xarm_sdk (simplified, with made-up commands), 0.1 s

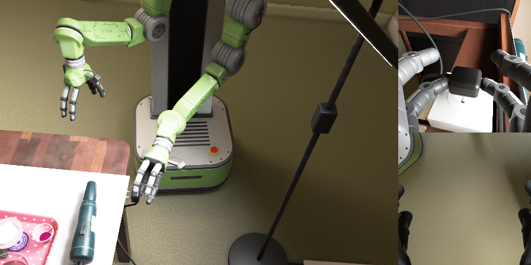R 256 -370 694, 19 4 -98, 81 -58 13, 126, tips 18 -74 147, 18 74 147, -18 74 147, -18 -74 147. L 596 -182 663, 90 -39 -20, 20 -4 98, 56, tips 18 36 147, 18 -36 147, -18 -24 145, -18 25 146. Camera 1229 -159 1712, -63 12 -77, 10 99 7
right.set_servo_cartesian([256.0, -370.1, 693.7, 172.3, -7.9, 55.4])
right.set_gripper_position(850)
right.move_thumb(18.4, -73.8, 146.7)
right.move_index(18.4, 73.6, 146.7)
right.move_middle(-18.4, 73.6, 146.7)
right.move_ring(-18.4, -73.6, 146.7)
left.set_servo_cartesian([596.5, -182.5, 662.9, 101.5, 2.1, 67.1])
left.set_gripper_position(375)
left.move_thumb(18.4, 36.0, 146.6)
left.move_index(18.4, -35.5, 146.6)
left.move_middle(-18.4, -24.5, 145.5)
left.move_ring(-18.4, 25.4, 146.1)

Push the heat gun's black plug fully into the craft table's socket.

right.set_servo_cartesian([256.1, -370.0, 693.6, 172.2, -7.9, 55.5])
left.set_servo_cartesian([596.4, -182.5, 662.9, 101.5, 2.1, 67.1])
left.set_gripper_position(378)
left.move_thumb(18.4, 36.2, 146.6)
left.move_index(18.4, -35.8, 146.6)
left.move_middle(-18.4, -6.8, 139.8)
left.move_ring(-18.4, 7.5, 140.6)
